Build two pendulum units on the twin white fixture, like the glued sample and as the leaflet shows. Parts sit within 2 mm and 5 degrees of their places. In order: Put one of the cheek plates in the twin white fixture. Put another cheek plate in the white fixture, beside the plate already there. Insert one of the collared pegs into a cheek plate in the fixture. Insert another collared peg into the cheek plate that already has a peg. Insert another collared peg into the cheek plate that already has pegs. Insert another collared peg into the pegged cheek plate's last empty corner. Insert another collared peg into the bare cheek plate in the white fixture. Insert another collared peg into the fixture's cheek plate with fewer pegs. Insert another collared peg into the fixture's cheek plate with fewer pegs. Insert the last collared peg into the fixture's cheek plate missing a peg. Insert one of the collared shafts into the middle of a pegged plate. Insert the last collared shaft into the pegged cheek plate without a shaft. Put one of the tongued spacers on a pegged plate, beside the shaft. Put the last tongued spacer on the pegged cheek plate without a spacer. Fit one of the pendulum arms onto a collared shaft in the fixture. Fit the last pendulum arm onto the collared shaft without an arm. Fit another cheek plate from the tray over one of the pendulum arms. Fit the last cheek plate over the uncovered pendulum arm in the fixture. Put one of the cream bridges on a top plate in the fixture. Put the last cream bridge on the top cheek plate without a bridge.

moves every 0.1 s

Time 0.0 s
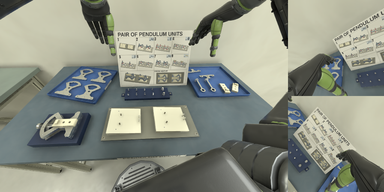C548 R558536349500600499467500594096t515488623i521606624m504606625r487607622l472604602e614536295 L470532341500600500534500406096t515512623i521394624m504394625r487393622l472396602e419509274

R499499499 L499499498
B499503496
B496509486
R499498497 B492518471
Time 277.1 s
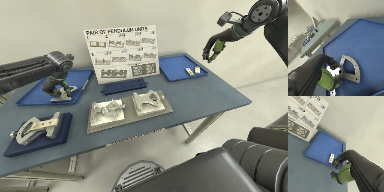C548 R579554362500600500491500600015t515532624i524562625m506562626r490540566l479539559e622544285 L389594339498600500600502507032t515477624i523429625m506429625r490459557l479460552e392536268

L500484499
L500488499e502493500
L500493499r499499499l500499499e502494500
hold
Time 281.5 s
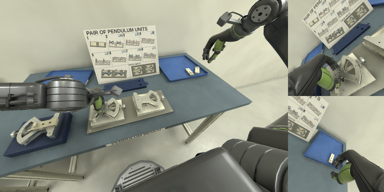C548 R579555362499600500491500600015t515532624i524562625m506562626r490540566l479539559e621544286 L453585309494600501527503404032t515477624i523430625m506429625r490457556l478458551e389525261

hold
L499499499
hold
Lt501483496i500509498m500508497
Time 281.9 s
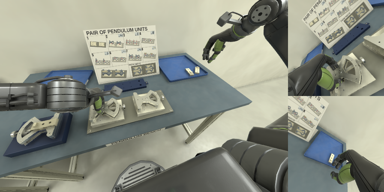C548 R579555362499600500491500600015t515532624i524562625m506562626r490540566l479539559e621544286 L453585309494600501527503404032t515477624i523430625m506429625r490457556l478458551e389525261

Lt500497500i500502500m500501500
Lt500502500i500498500m500498500
Lt500503500i499496500m500496500
Lt500508500i500492500m500492500r500501501l500501501
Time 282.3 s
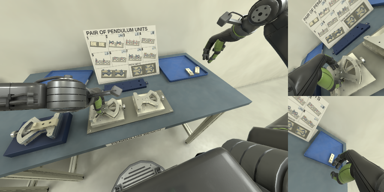C548 R579555362499600500491500600015t515532624i524562625m506562626r490540566l479539559e621544286 L453585309494600501527503404037t515480624i523427626m506427625r490457556l478458551e389525261

Lt500508500r500500503
L500500499t500504500i501497500m500497500r500501504l501502505
Ll501501503
Lr500503504l501501505
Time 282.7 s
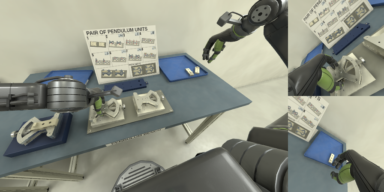C548 R579555362499600500491500600015t515532624i524562625m506562626r490540566l479539559e621544286 L453585309494600501527503404050t515486624i524421626m506421625r490458560l478460554e389525261

Lr500502504l501501504
Lr500501505l500501504
L499499499r500500502l500500502
Lr500500502
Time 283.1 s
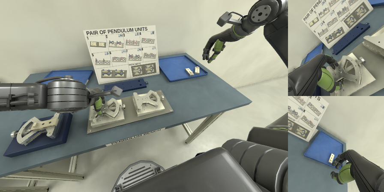C548 R579555362499600500491500600015t515532624i524562625m506562626r490540566l479539559e621544286 L453585309494600501527503404049t515486624i524421626m506421625r490460565l478461559e389525261

Rt500499500i500501500
Rt500492502i499510503m499496497
Rt500478503i498525503m499483479
Rt500465500i495535499m499483463
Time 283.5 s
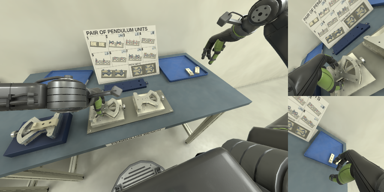C548 R579555362499600500491500600034t515516627i523581629m504548611r490540566l479539559e621544286 L453585309494600501527503404049t515486624i524421626m506421625r490460566l478461559e389525261

Rt500466496i492531495m502490460
Rm501499473
Rm500500487
Rm500500495
